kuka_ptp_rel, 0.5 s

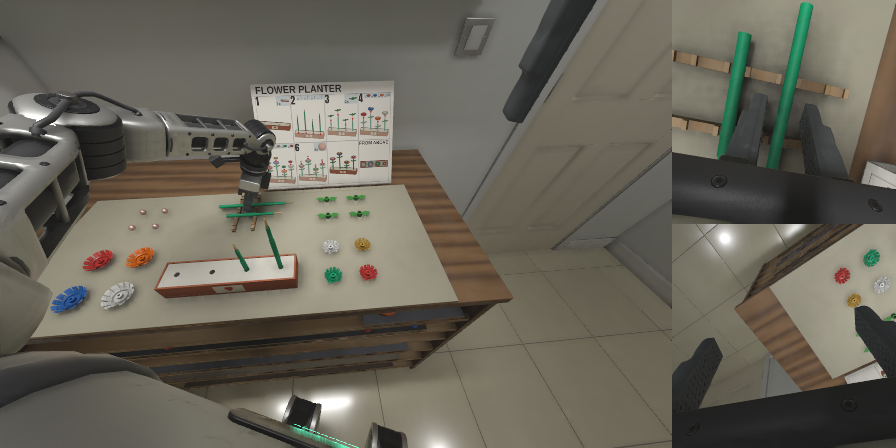R joints 148 35 -106 104 -41 98 -114, 318 -123 409, 0 0 -100, 0 100 0, 110. L joints 89 40 -115 64 -95 82 -44, 518 391 31, -13 35 -93, 94 34 0, 29. Torso joints 435. Base. Camera 117 21 468, 65 17 -74, 26 -97 0

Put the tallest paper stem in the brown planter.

L: PTP_REL {A1 -0.38, A2 -0.37, A3 0.00, A4 -0.53, A5 0.02, A6 -0.21, A7 -0.04}
L: GRIP(0.0)
